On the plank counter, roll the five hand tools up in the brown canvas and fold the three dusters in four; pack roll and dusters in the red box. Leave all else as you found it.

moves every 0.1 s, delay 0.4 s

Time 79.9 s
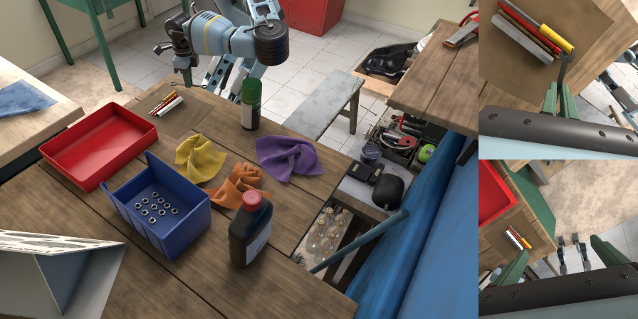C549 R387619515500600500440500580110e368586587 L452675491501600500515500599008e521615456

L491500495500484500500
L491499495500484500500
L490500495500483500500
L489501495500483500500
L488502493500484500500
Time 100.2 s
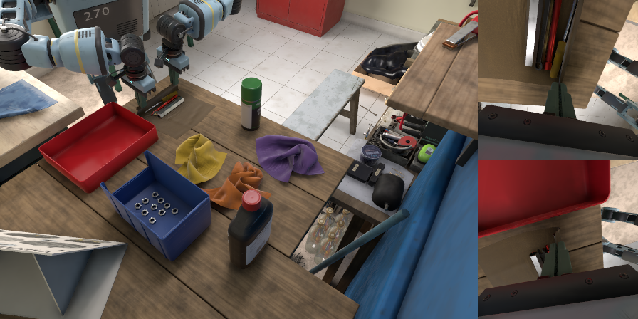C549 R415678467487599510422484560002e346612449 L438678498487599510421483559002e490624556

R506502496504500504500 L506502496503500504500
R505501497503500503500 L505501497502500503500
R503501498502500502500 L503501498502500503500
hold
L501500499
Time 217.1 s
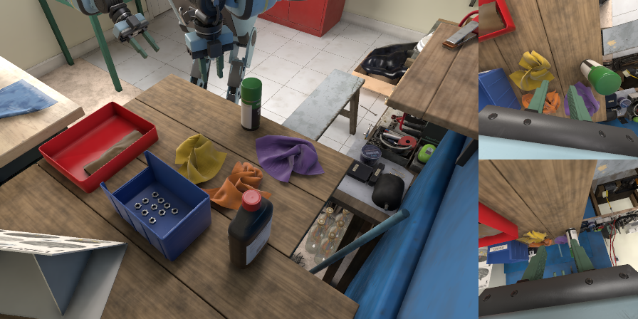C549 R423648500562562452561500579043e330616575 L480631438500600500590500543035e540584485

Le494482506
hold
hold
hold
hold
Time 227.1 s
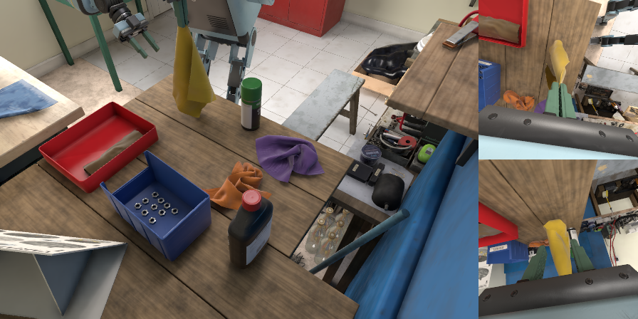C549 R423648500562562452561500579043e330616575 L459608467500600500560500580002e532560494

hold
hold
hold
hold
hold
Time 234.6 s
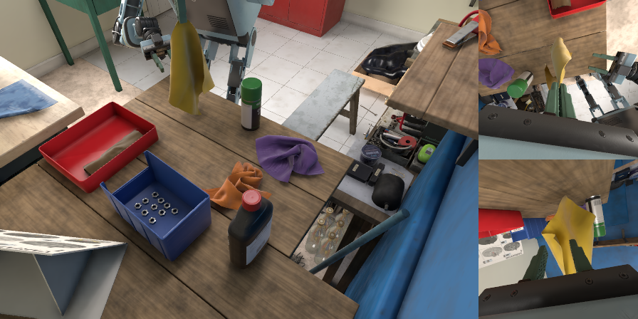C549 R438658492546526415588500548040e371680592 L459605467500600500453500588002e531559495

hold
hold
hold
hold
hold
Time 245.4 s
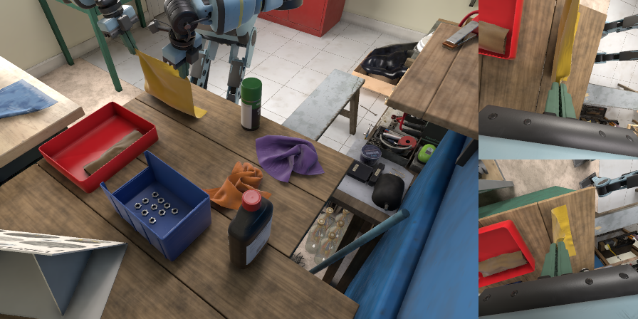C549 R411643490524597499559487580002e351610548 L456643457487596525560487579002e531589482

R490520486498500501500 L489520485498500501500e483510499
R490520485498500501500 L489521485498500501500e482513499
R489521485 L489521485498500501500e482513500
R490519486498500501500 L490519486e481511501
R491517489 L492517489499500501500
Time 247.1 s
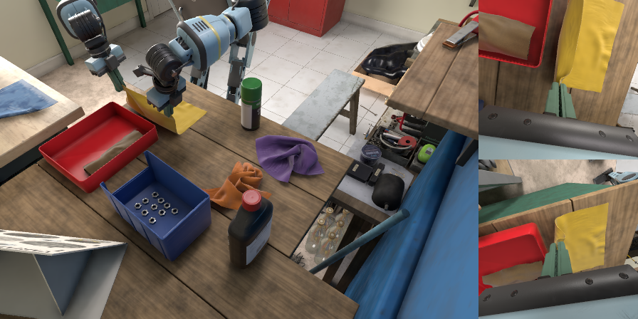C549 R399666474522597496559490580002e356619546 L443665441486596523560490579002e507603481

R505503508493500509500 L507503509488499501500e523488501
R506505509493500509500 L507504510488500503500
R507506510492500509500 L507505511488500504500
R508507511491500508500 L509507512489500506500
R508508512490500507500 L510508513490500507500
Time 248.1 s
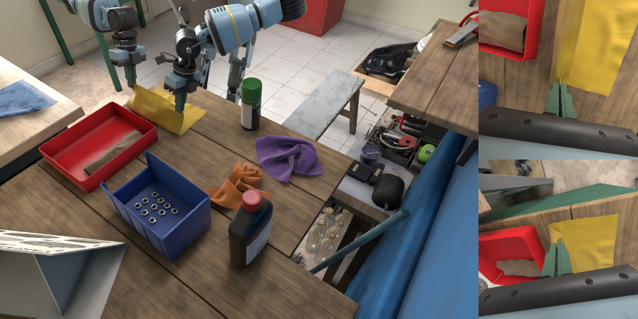C549 R405670483493595471558528577002e351619549 L450670450476596484558528577002e534596482

R508509512492500506500 L509510514492500505500
R509510512493500505500 L509511514494500505500
R508512513494501504500 L510511514494500504500
R508511513495500504500 L510511514494500504500
R509511513495500504500 L510511514495500504500
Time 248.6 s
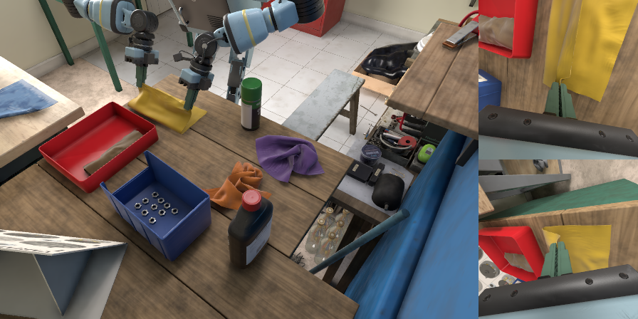C549 R410675489481587454552548570002e352623550 L455675458463587467552548570002e547599485

R508510511496500504500e508505496 L509510512496500504500
R507509509496500503500e508499494 L508509510496500503500
R505506507497500502500e507495493 L505507508496500502500
R503505505498500502500e505495494 L504505506
Re503496497 L502502502499500501500
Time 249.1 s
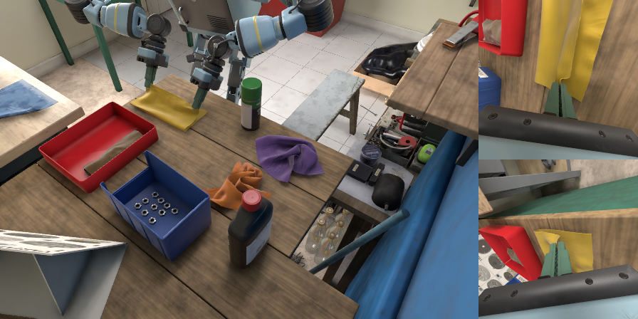C549 R414681496474579445548560564002e355628548 L460681466456580459548560564002e556607488

R500501501
L500500500
hold
hold
L500500500
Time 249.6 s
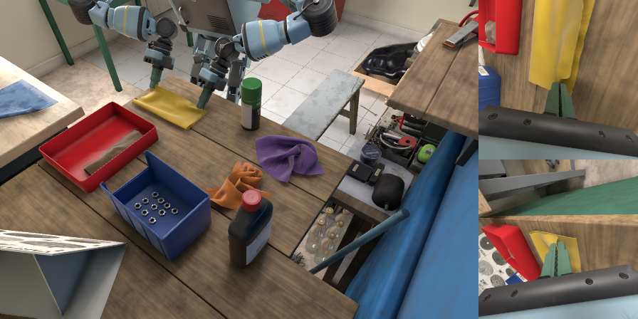C549 R417684500471576441545565561002e358626546 L463684470454576455546565561002e560612491

hold
R501500500 L500501501
R501501501 L501501501
R501502502e501498498 L501502501
R501502502e501494497
R501501502e501492497 L501501501
Re501492497 L501501501
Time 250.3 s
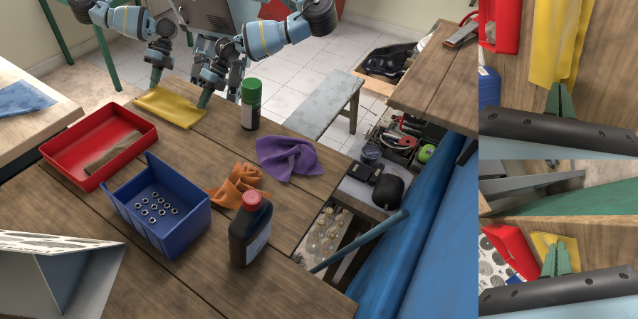C549 R417684500471576442546565561002e358626546 L463684470453576455546565561002e560612491

R500501501
hold
R500500500
hold
R500500500500500499510 L500500500500500499510
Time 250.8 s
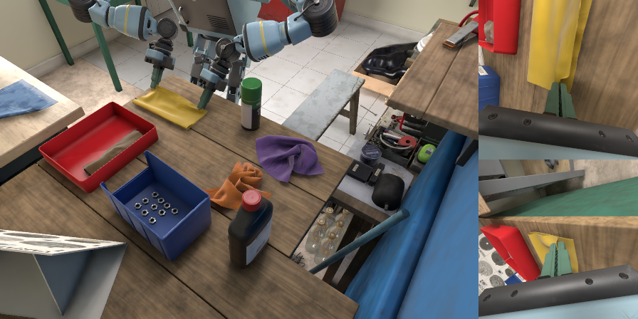C549 R417685501471576441546565561002e359624544 L464685470453576455546565561002e560612491

R500499499500500499506 L500499499500500500506
R499498498500500500504 L499498498500500500512
R499497498 L499497498
R499496499 L499496499
R500496502 L501495501
R501496503 L503495502
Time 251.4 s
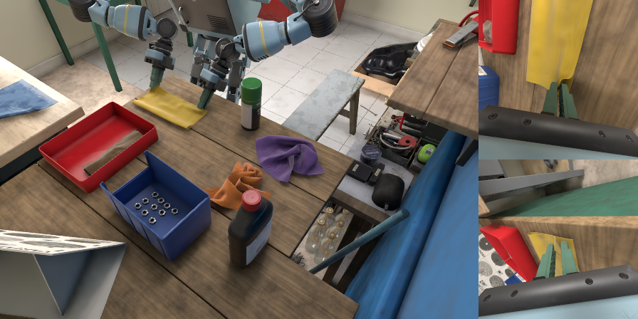C549 R417685501472576442546564561011e359624545 L464685470454576455546564561006e560612491

R501497502 L502497502
hold
hold
hold
R504492506e503494497 L505493506500500500503
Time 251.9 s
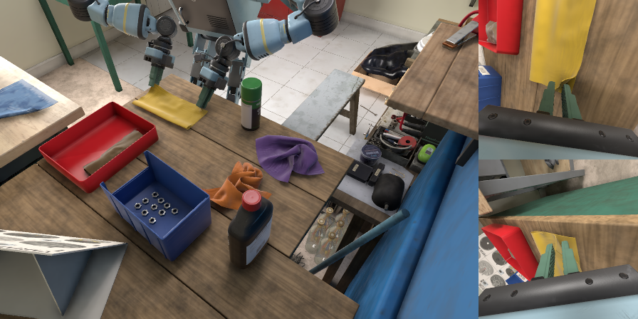C549 R417683501471576442546564561014e359623544 L464683470454576455546564561014e561611491

R508485512500500500503e505487494 L508486511500499500500
R507483514501500499500e503486495 L508482511502495499500
R503485513503500498500 L505484507505491497500
R499487510505500497500 L502487503507488496500e486485492
R496488508505500497503 L500489501508486495503e482487490
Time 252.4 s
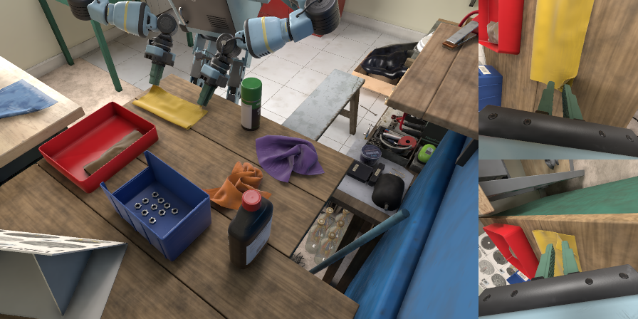C549 R418680503471576442546564561014e359622544 L465681472454576455546564561017e562610492

R495489507505500496500 L500490500509485495500e480488490
R496490507505500496500 L500491500509485495500e480490491
R495491508505500496500 L499491499508485495500e480489491
R494490507505500496500 L498491498508486495500e481489492
R491492508506500497500 L498494498508486496500
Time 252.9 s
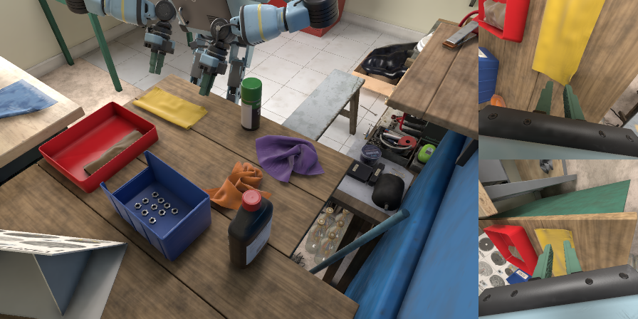C549 R418673508475581447549558565020e357616544 L467673475468583455536554576020e559605490

R489491508505500497503 L498493497507485497503
R485492510505500496500 L498495495507485499500
R480492512506500496500 L497496494507485500500
R477492512506500496500 L497498494508484501500
R477493512506500496500 L497498494507484501500
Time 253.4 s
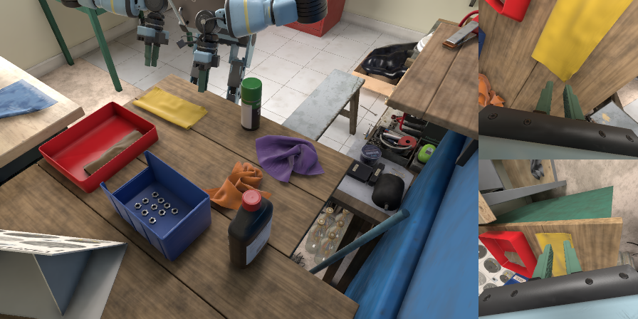C549 R415668512481587455552548570020e351613549 L467669474486592462517540590020e549599486

R477493512506501497500 L497499493507484501500
R478493512506501497503 L496499493507485501500
R477493512506500496500e481492529 L496500492507485501500
R477494512506500496500e481492530 L496500492507484501500
R477494512505500496500e484494530 L497500493506484502500
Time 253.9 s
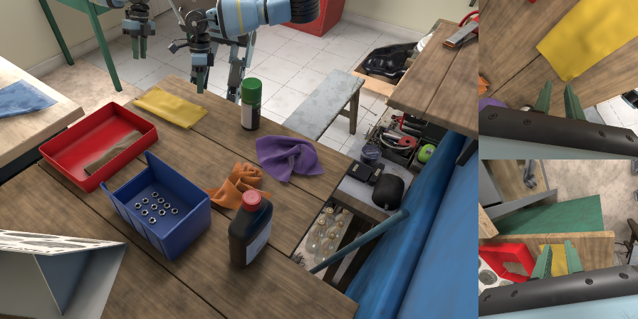C549 R404664519488593464556536575023e338610560 L465667471496596472489527596023e544599484

R476494513506500496500 L498501493507484502500
R474493514506500497500 L497502493507485502500
R470495516507501497500 L496504493507485502500
R466496518507500497500 L496506493507485503500e496502499
R464497519507500497500 L497507493506485503500e496503499
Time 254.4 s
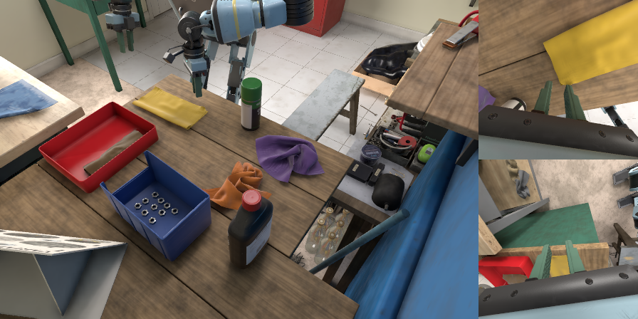C549 R392660525494596474558524578026e329607576 L463667467500599484461514591023e540600483

R464496519507500497500 L497508493506485503500
R464497519507500498500 L497509493507485504500
R467497517506500498500 L498508493506486504500
R472498515506501498500 L498507494505488503500
R478498512505501498500 L498506496504491502500
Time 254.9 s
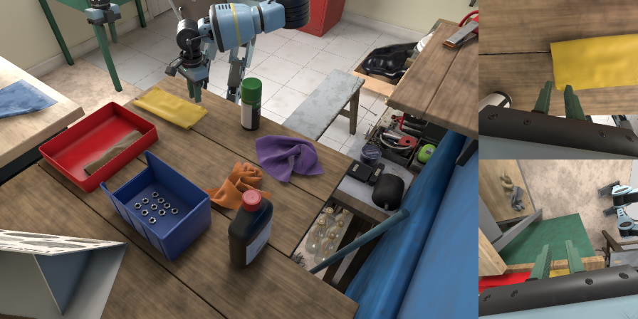C549 R374658535500599486559511580026e322605596 L461670463498600497436501577023e537602482

R485499508503500499500 L499504497503494501500
R493500504
R498500501 L500501499500499500500
hold
hold
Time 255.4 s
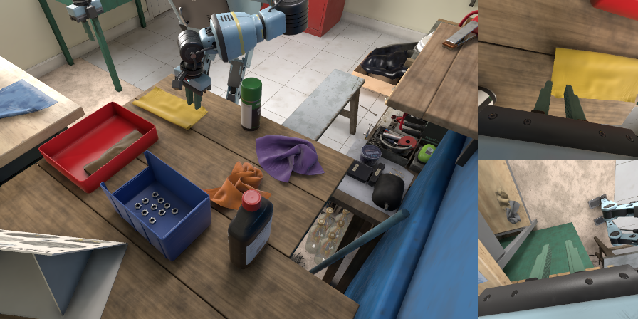C549 R359656543504600496560501580026e320605611 L460673460493600505421491561023e537606482

L500504500
L500509500500501500500
L501513500500502500500
L501516500
L501518500500501500500
L501517500500502501500
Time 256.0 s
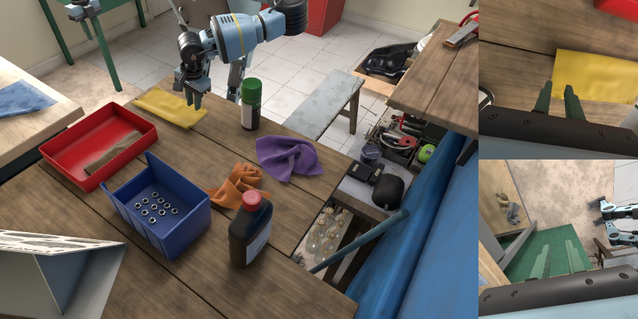C549 R358656543504600497560500580026e320605613 L460674459492600506420490559023e536607482

L501515500e500504500
L502513500500501500500
L500509500
L500507500
L500504500
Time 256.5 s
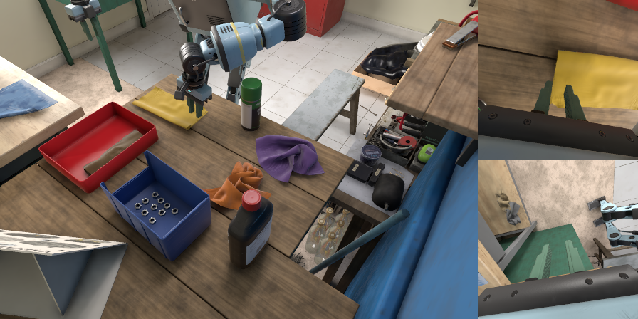C549 R358656543504600497560500580026e320605613 L461683460492599506422490562023e536611482

hold
hold
hold
L500501500
L500503500
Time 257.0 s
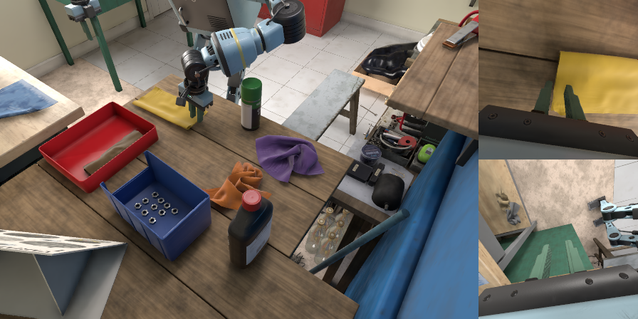C549 R358656543504600497560500580026e320605613 L461688460492599506423490562023e536613482

L500504500
L500504500
L500503500
L500504500500501500494
hold
hold
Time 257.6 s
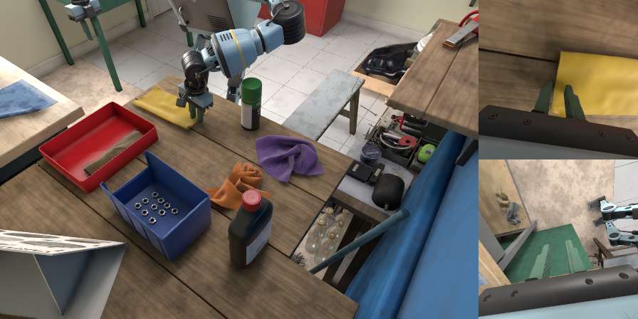C549 R358656543504600497560500580026e320605613 L461689460492599506423490562023e535613482

L498503502
L498503502500500501495
L499503501
L500503500501500500496
hold
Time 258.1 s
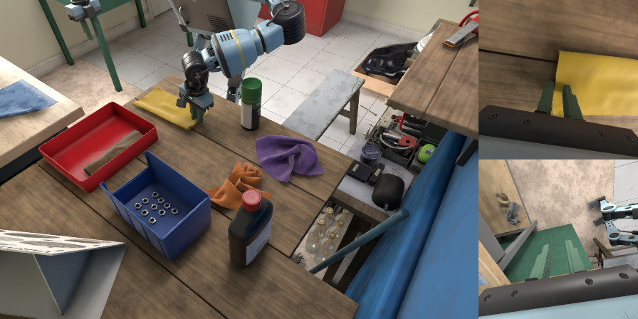C549 R358656543504600497560500580026e320605613 L461689459493600506423491563018e535613482

L501503500500500500497
hold
L501504500
L502504500
L502504499
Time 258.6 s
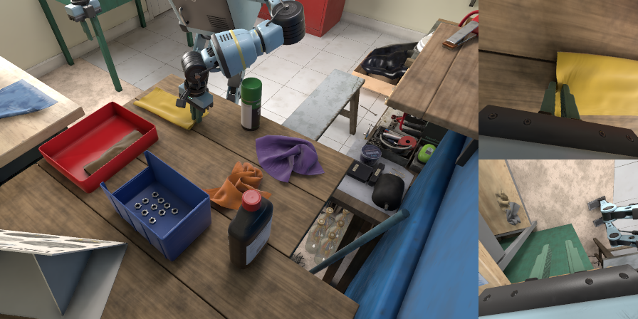C549 R358656543504600497560500580026e320605613 L461689459492600506423490563009e535613482

L502504499
L503504499
hold
hold
hold
hold
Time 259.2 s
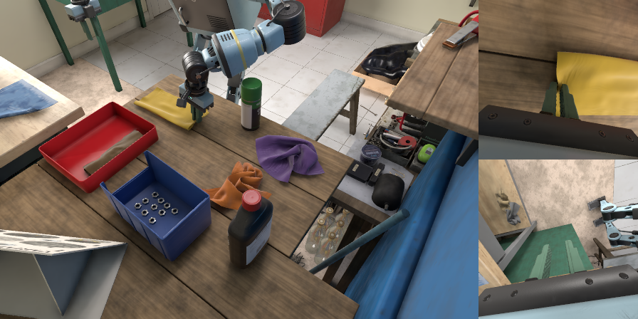C549 R358656543504600497560500580026e320605613 L461689459492599506423490563008e536613482

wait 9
L501502500
hold
L502503500
hold
hold
L501502500
hold
hold
L501503500500500500497
hold
hold
hold
hold
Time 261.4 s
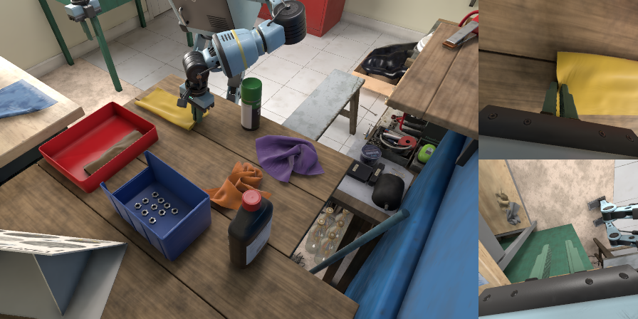C549 R358656543504600497560500580026e320605613 L462688459492599506423490563007e536613482

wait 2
L501501500501500499500
L500498501
L498495501501500500500
L497492501501500501490
L497490502
L498489502502499501500
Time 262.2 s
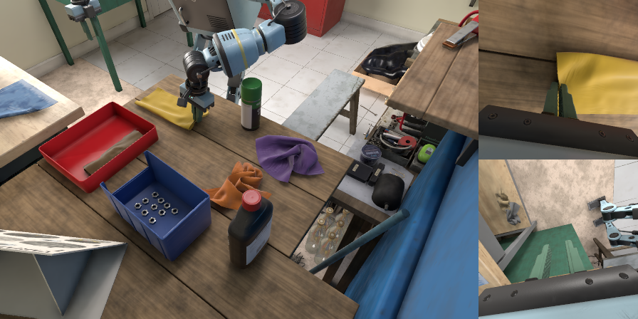C549 R358656543504600497560500580026e320605613 L462688459491599506423489563004e536613482

L498489502
L498491501
L498494501501500500500
L498496501
L499498500
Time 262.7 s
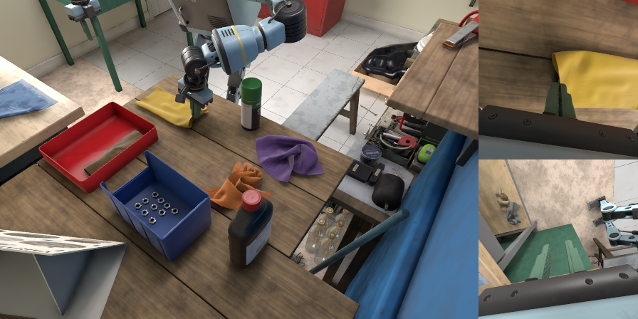C549 R358656543504600497560500580026e320605613 L461683460490599508423487562003e537612482

L500499500
L500500500500500501500
L500500500
hold
hold
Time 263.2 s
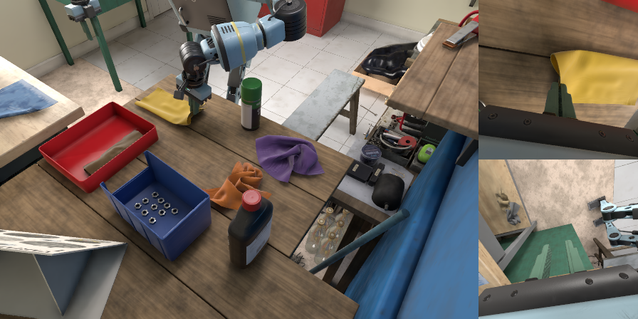C549 R358656543504600497560500580026e320605613 L460680460490599510423486562003e536611482

L497496502
L494491504499500499500
L491487506
L489484507499501499500
L488483508499501499500e490488498
L488484509499500498500
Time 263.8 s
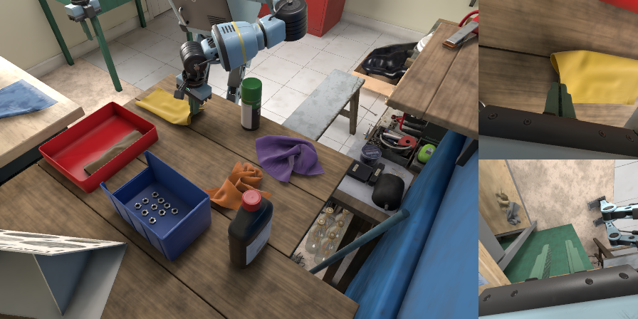C549 R358656543504600497560500580026e320605613 L459680460489599510423485562003e536610482

L487486509498500498500
L486488509498500498500
L485489510497500497500
L485491511496500495500
L484493511496500494500
